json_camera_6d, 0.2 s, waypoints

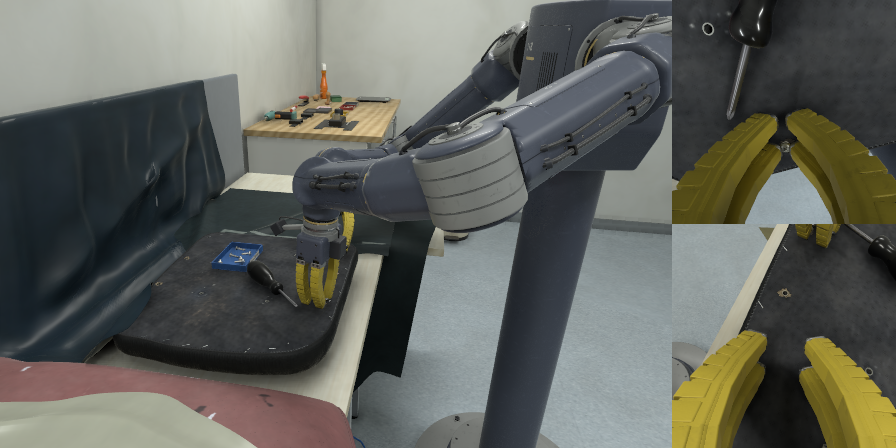R -7 57 1061, 1 89 -46, -100 -2 -5, 30. L -38 149 885, -6 91 40, 40 -35 85, 6. Camera 563, 1 -92 -39
{"right": {"position": [-0.007, 0.057, 1.061], "rotation": [0.053, -0.459, -0.887, -0.999, -0.017, -0.051], "gripper": 0.030}, "left": {"position": [-0.038, 0.149, 0.885], "rotation": [-0.915, -0.211, 0.345, 0.400, -0.350, 0.847], "gripper": 0.006}}

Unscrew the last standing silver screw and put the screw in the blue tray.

{"right": {"position": [-0.007, 0.063, 1.063], "rotation": [0.044, -0.456, -0.889, -0.999, -0.008, -0.045], "gripper": 0.030}, "left": {"position": [-0.039, 0.156, 0.879], "rotation": [-0.992, -0.011, -0.126, -0.112, -0.385, 0.916], "gripper": 0.006}}
